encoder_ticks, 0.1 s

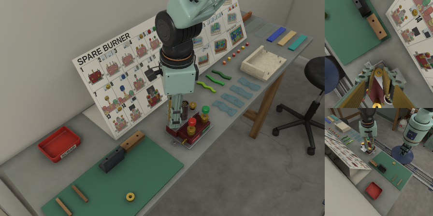R joints 13 41 105 0 34 -63, 773 -167 83, 0 0 -100, 77 -64 0, 23. Torso joints 147. Camera 408 293 753, 46 -51 -73, -74 -67 0
2192,2515,3240,2047,2437,1334,23,147

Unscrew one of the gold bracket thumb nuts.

2192,2515,3240,2047,2437,1287,0,147
